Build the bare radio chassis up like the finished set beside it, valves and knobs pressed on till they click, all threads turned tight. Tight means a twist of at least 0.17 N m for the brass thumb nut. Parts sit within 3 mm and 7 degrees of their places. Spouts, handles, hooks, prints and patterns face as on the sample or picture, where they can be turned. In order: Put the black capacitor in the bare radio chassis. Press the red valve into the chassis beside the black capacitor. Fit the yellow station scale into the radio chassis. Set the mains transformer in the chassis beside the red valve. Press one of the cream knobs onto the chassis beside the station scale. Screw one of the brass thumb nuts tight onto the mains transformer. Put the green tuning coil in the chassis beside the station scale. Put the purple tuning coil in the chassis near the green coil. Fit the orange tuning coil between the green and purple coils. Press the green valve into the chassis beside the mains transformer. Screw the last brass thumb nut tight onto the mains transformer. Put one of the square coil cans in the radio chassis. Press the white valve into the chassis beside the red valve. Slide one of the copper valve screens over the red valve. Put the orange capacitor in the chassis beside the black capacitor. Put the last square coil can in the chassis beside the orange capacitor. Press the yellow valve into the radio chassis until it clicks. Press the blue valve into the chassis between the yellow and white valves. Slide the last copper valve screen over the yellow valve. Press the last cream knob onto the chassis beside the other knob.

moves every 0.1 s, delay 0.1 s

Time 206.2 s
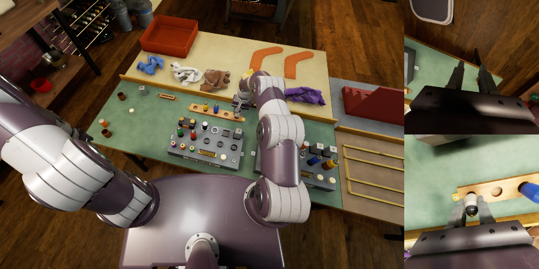C562 R551704390500600501403500526029e550600339 L388663313500600500400500500034e419550287 E500562

R497473496
R493473491
R486477484
R478483477
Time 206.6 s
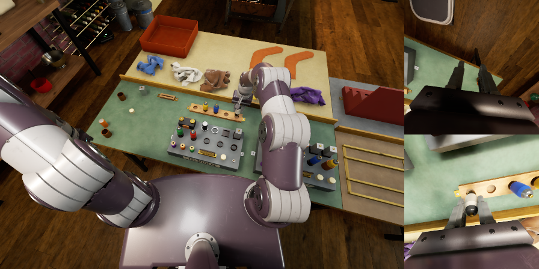C562 R548694387500600501403500526029e548588336 L388663313500600500400500500034e419550287 E500562

R472488471
R467490467499500501500
R465490464
R465490464
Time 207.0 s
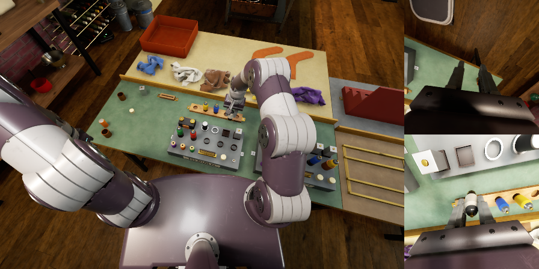C562 R534689373500600501403500526029e540577330 L388663313500600500400500500034e419550287 E500562

R465492464
R464494464
R464496464
R465497464
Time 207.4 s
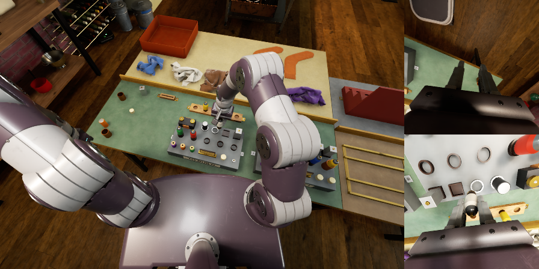C562 R519686358500600501403500526029e530570322 L388663313500600500400500500034e419550288 E500562

R469498467
R474498472
R481499479
R487499486
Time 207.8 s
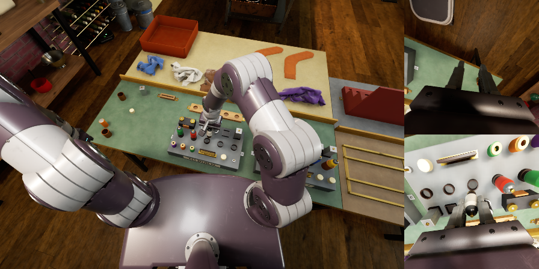C562 R508686346500600501403500526029e522567316 L388663313500600500400500500034e420550288 E500562

R494499493
hold
hold
R502506499
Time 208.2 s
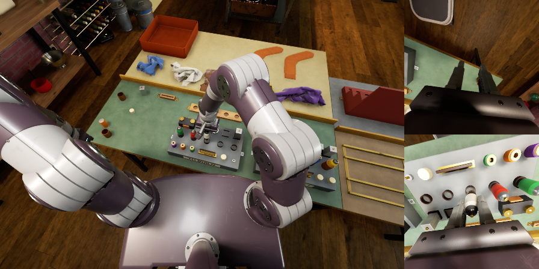C562 R506685345500600500403500526029e521566315 L388663313500600500400500500034e419550288 E500562

R503513499
R503513499
R502510499
R501509499
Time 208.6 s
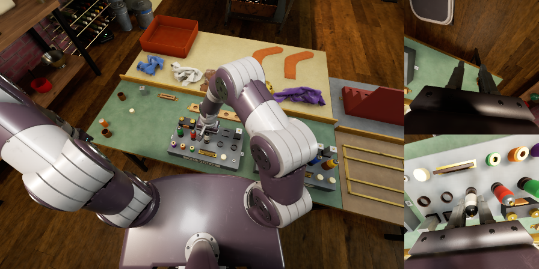C562 R507691344500600500403500526029e520571318 L388663313500600500400500500034e420550288 E500562

R501509499
R501509499
R501509499
R501514499
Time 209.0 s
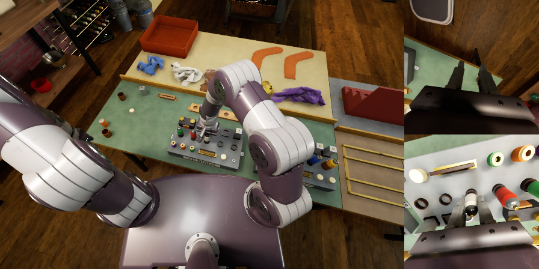C562 R506693345500600500403500526029e520573320 L388663313500600501400500500034e419550289 E500562

R501517500
hold
hold
hold
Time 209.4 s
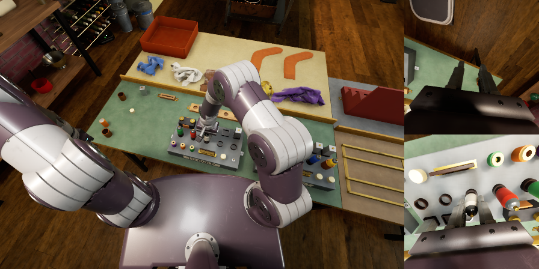C561 R506694346500600501403500526029e519573321 L388663314500600501400500500034e419550290 E500562

hold
R501513500
R501508500
R501503500
R501499500
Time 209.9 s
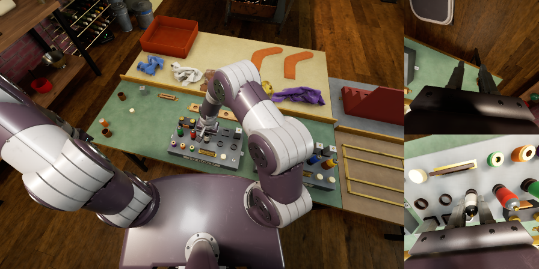C562 R506693345500600500403500526029e520573319 L388663313500600501400500500034e419550288 E500562

hold
R501498500
hold
hold
R501498500500500501512
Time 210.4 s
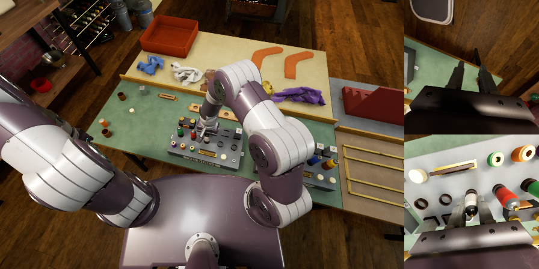C562 R507693344500600500403500526029e520572319 L388663313500600500400500500034e420550288 E500562

hold
R501499499
hold
hold
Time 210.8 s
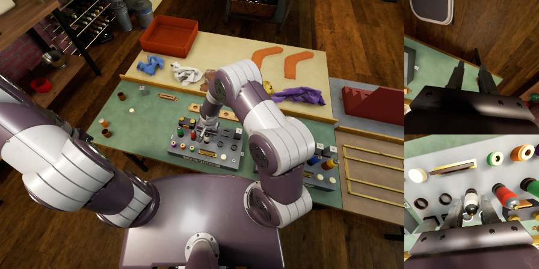C562 R506693345499600500403499526041e520572319 L388663313500600500400500500034e420550288 E500562

hold
R501488499 L497505507500501500525
R501476499 L493513516500503500500
R502468499 L489520525500504500500
R506465500 L485525531500505501500
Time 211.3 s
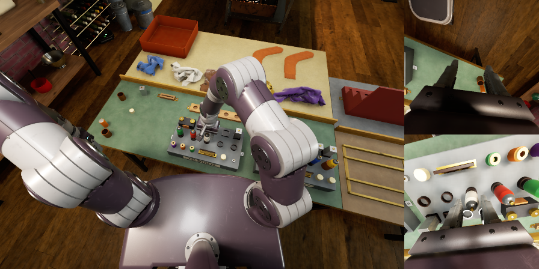C562 R506686345499600501403499526041e522565315 L385667318501600500400501503059e415555294 E500562

R515470502499499499500 L483528536501506501500
R526479505499498499500 L482530539501507501500
R539488507500498500500 L482531539501506501500
R549492509500497500500 L482530539501506501500
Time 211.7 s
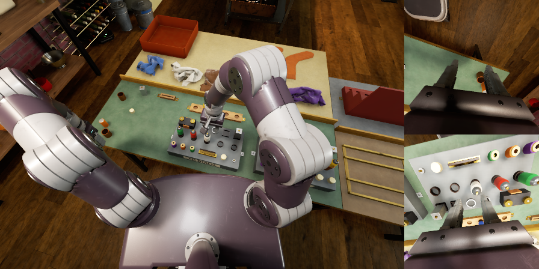C562 R515675347499600500403499524041e530558312 L378680334500600499401500512059e408571306 E500562

R555494507500496499500 L482530539501507500500
R556494506500496499500 L482530538501507501500
R556494501500497499500 L483528535501505501500
R557494498500497499500 L485524531501505501500
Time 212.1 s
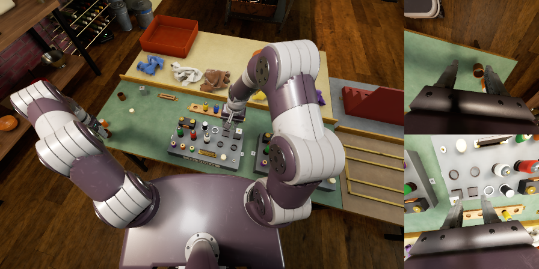C562 R537672350499600500402499519041e544556312 L369693351501600499402501521059e402591316 E500562

R558494494500496498500 L490517522501504501500
R557494490499496498500 L493510514502502501500
R556494485499497499500 L497504507502501501500
R555494482500497499500
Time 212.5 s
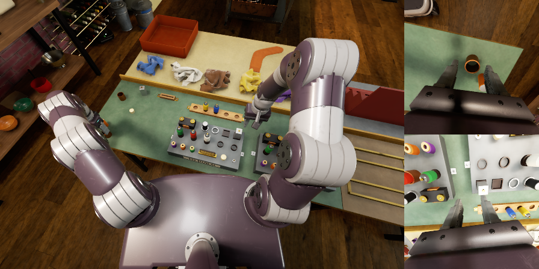C562 R561670347499600500401499513041e557553309 L365701360501600500403501526059e401602318 E500562

R554494479500496499500
R553494475500496498500
R550494471500496498500
R547494468499496499500
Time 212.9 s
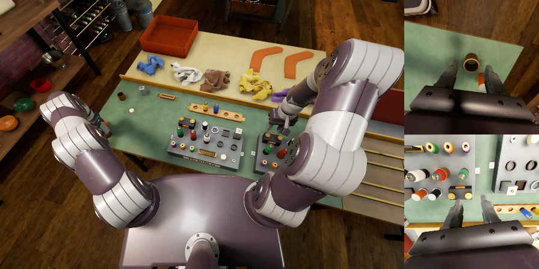C562 R584667338499600501400499508041e569551302 L365701361500600500403500526059e401602319 E500562

R545493465499496499500 L500499499
R543494463499497499500
R538494464499497499500
R532495467499497498500
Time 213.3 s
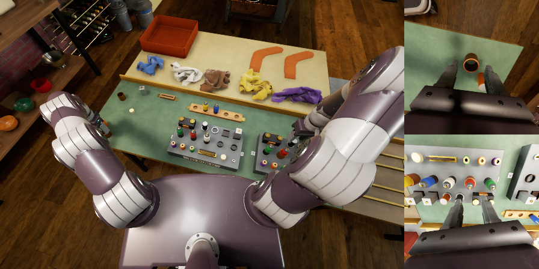C562 R602664323499600500400499502041e577549293 L365701361500600500403500526059e401602319 E500562

R524496475499498498500
R516497483499498499500
R508499491
R503500497500500500500
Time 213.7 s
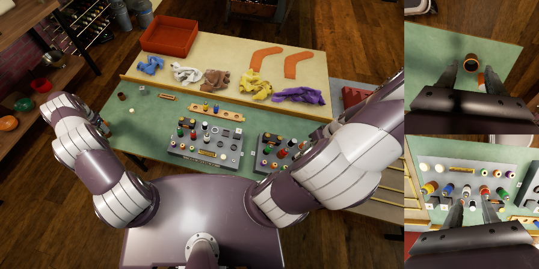C562 R611663315500600500400500499041e580549289 L365701361500600500403500526059e401602319 E500562

hold
hold
hold
hold
hold
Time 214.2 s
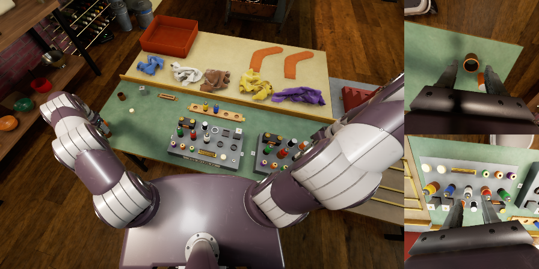C562 R611663314500600500400500499041e580549289 L365701361500600500403500526059e401602319 E500562

L501499500
hold
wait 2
L501505501
L501512503
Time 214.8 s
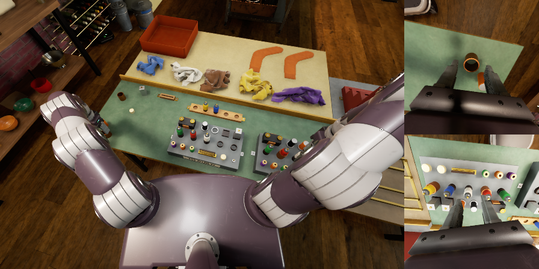C562 R611663314500600500400500499041e580549289 L365701361500600500403500526059e401603319 E500562

L501517502
L501519501
L501516500
L501511499
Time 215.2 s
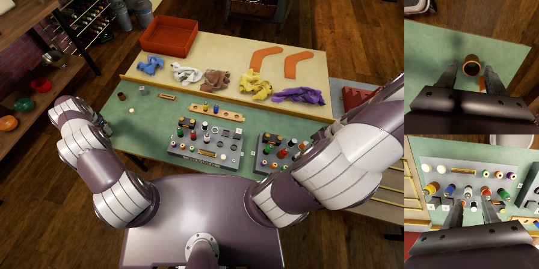C562 R611663314500600500400500499041e580549289 L365709362500600500403500526059e401611320 E500562

L501505499
L500500499
hold
L500499499500500500460
L500499499500500500460
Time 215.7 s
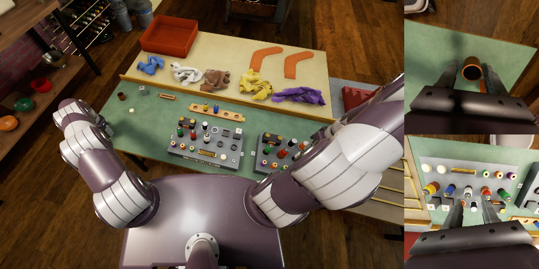C562 R611663314500600500400500499041e580549289 L365711362500600500403500526059e401612320 E500562

L501499499500500500460
hold
hold
L500499499
L500499499500500500490
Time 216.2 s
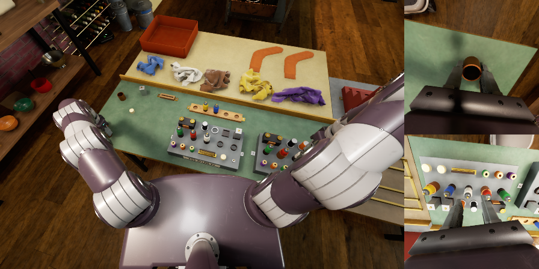C562 R611663314500600500400500499041e580549289 L365711362500600500403500526039e401612320 E500562

L500499499500500501490
L500499499500500501490
hold
hold
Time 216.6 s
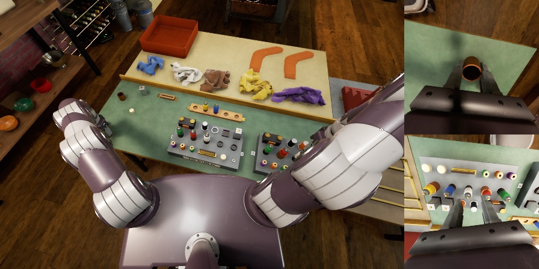C562 R611663314500600500400500499041e580549289 L365711362499600500403499526039e401612320 E500562

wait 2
L503489499
L507479499
L517476498
L528479496
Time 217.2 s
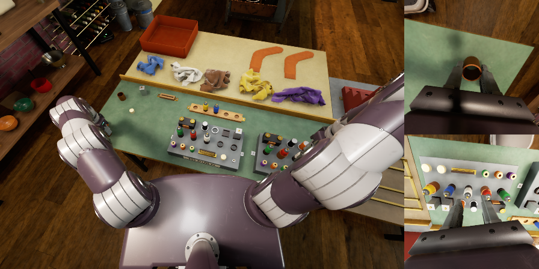C562 R611663314500600500400500499041e580549289 L368706362499600500403499526039e403603320 E500562

L539480495
L548481495
L552482495
L552482494
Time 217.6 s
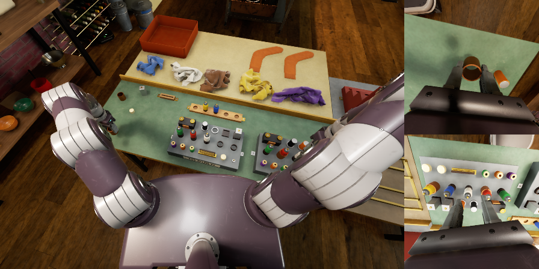C562 R611663314500600500400500499041e580549289 L385698360498600500403498526039e413587322 E500562

L552482494
L553482494
L553482495
L552482495
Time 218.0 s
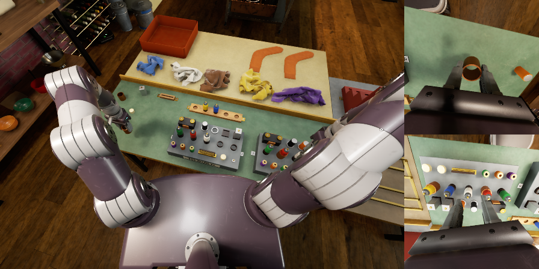C562 R611663314500600500400500499041e580549289 L408690358498600500403498526039e426575321 E500562

L552482494
L552482494
L552482494
L552482494
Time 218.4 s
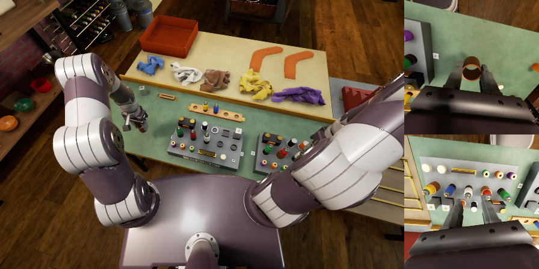C562 R611663314500600500400500499041e580549289 L430683355498600500403498526039e440566319 E500562

L553484494
L553485494
L554486494
L554487494
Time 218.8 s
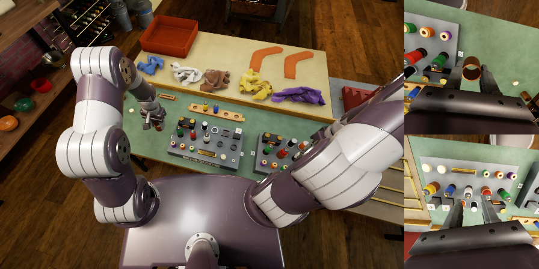C562 R611663314500600500400500499041e580549289 L453676353498600500403498526039e455560315 E500562

L554489494
L553491494
L549493495
L542495495
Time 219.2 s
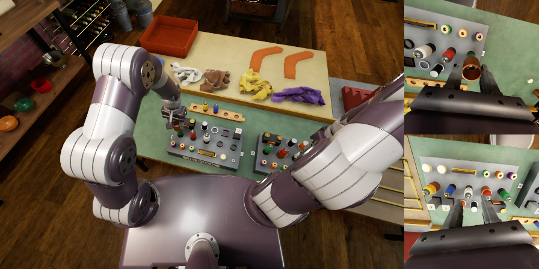C562 R611663314500600500400500499041e580549289 L476672351498600500403498526039e467558312 E500562

L531497496
L521498497
L510498498
hold
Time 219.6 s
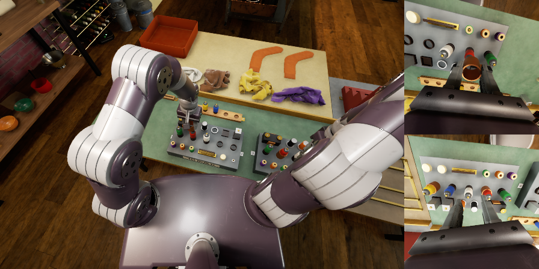C562 R611663314500600500400500499041e579549289 L488671349499600500403499526039e472559311 E500562

hold
hold
hold
hold
hold
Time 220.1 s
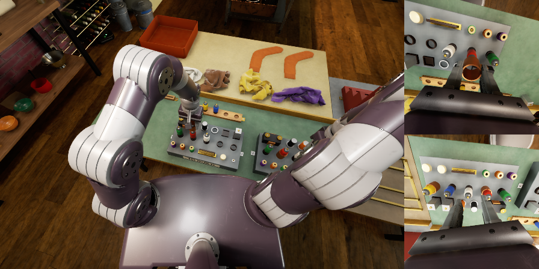C562 R611663314500600500400500499041e580549289 L488671349499600500403499526039e472559311 E500562

L498500499
hold
hold
hold
L499506499501501499500
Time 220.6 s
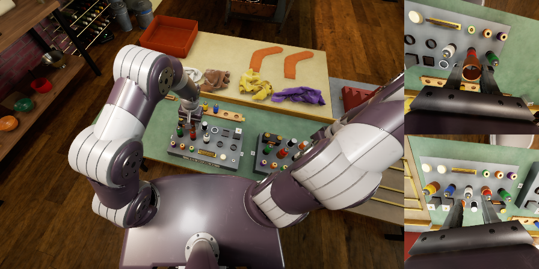C562 R611663314500600500400500499041e580549289 L488671349499600500403499526039e472559311 E500562

L498514499
L498514499
L499512498
L499513499
